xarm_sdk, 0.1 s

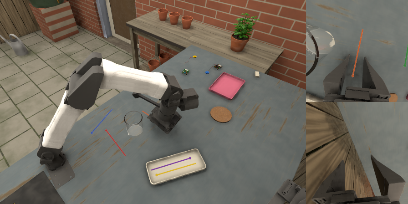R 398 -296 940, -1 1 -100, 1 100 1, 75. L 456 212 848, 9 28 -95, 97 18 15, 40. Camera 155 -178 1452, 42 55 -72, 78 -63 -3
right.set_servo_cartesian([398.0, -295.7, 940.1, 179.6, -0.8, 179.2])
right.set_gripper_position(850)
left.set_servo_cartesian([455.7, 212.2, 847.6, 171.1, -14.9, 102.8])
left.set_gripper_position(459)

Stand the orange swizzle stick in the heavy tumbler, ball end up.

right.set_servo_cartesian([398.1, -295.7, 940.1, 179.6, -0.8, 179.2])
left.set_servo_cartesian([456.8, 213.3, 839.7, 171.1, -15.0, 102.9])
left.set_gripper_position(300)
